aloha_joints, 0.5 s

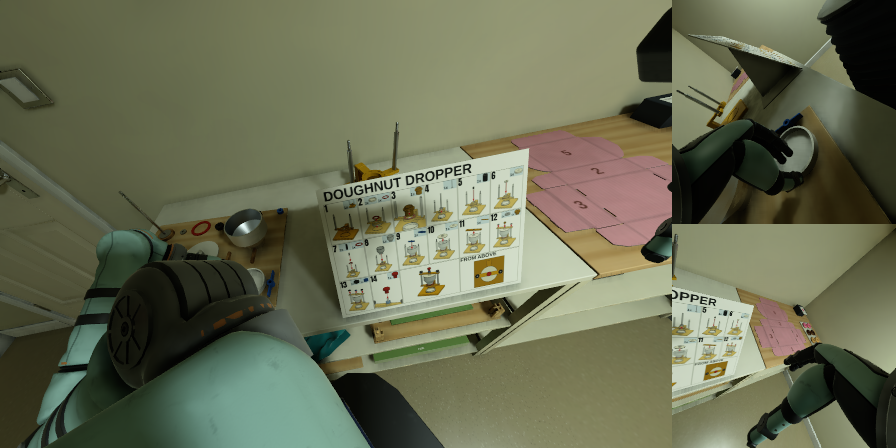R joints 143 48 -86 112 -113 99 -116, 405 11 372, 0 0 -100, 100 0 0, 81, tips 13 -10 103, 18 89 104, 3 90 105. L joints -47 12 73 122 136 -117 -30, 27 498 57, 0 0 -100, -93 37 0, 22, tips 13 -22 105, 18 -56 105, 4 -56 105. Torso joints 210. Base. Head 52 41. Camera 128 68 531, 34 59 -73, 78 -61 -13
[-0.822, 0.213, 1.274, 2.123, 2.378, -2.039, -0.529, 0.27, 0.013, -0.022, 0.105, 0.018, -0.056, 0.105, 0.004, -0.056, 0.105, 2.492, 0.837, -1.508, 1.952, -1.965, 1.732, -2.032, 1.00, 0.013, -0.010, 0.103, 0.018, 0.089, 0.104, 0.003, 0.090, 0.105, 0.210, 0.000, 0.000, 0.000, 0.910, 0.723]

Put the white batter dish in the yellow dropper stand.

[-0.814, 0.208, 1.269, 2.126, 2.366, -2.036, -0.530, 0.27, 0.013, -0.022, 0.105, 0.018, -0.056, 0.106, 0.004, -0.056, 0.105, 2.492, 0.837, -1.508, 1.951, -1.965, 1.732, -2.032, 1.00, 0.013, -0.010, 0.103, 0.018, 0.089, 0.104, 0.003, 0.090, 0.105, 0.210, 0.000, 0.000, 0.000, 0.910, 0.723]
